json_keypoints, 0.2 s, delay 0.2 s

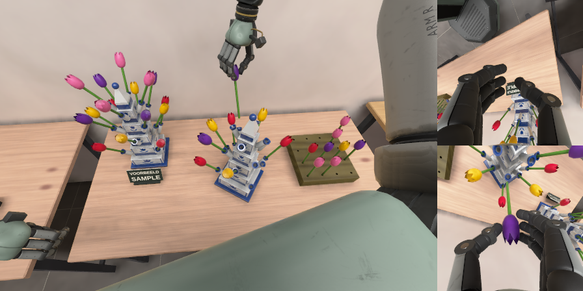R 632 -253 455, -11 16 -98, -23 96 18, 27, tips 0 -22 144, 23 19 146, 0 23 147, -23 19 146. L 349 367 274, 10 -25 -96, 71 70 -11, 14, tips 0 16 145, 23 -15 146, 0 -15 147, -23 -15 147. Base. Head -19 55. Camera 124 -19 832, 53 -19 -82, -32 -95 0
{"right": {"points": [644.6, -272.2, 572.4, 636.9, -275.8, 450.3, 626.3, -230.5, 458.8], "thumb": [0.0, -21.9, 144.3], "index": [23.0, 18.9, 145.8], "middle": [0.0, 23.1, 146.7], "ring": [-23.0, 19.5, 145.6]}, "left": {"points": [337.4, 396.6, 389.3, 361.3, 378.3, 272.0, 337.4, 355.0, 275.6], "thumb": [0.0, 16.5, 145.0], "index": [23.0, -14.6, 146.3], "middle": [0.0, -14.8, 146.6], "ring": [-23.0, -15.3, 146.7]}, "base": [0.0, 0.0, 0.000], "head": [-0.330, 0.967]}

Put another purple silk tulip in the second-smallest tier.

{"right": {"points": [639.1, -273.1, 564.9, 630.0, -269.2, 444.2, 622.7, -237.9, 450.2], "thumb": [0.0, -18.9, 144.3], "index": [23.0, 19.1, 145.6], "middle": [0.0, 16.1, 144.7], "ring": [-23.0, 19.2, 145.5]}, "left": {"points": [336.7, 394.0, 390.3, 360.7, 376.3, 272.9, 336.5, 352.5, 276.4], "thumb": [0.0, 16.8, 144.6], "index": [23.0, -14.8, 146.3], "middle": [0.0, -15.4, 146.4], "ring": [-23.0, -15.4, 146.7]}, "base": [0.1, 0.0, 0.000]}
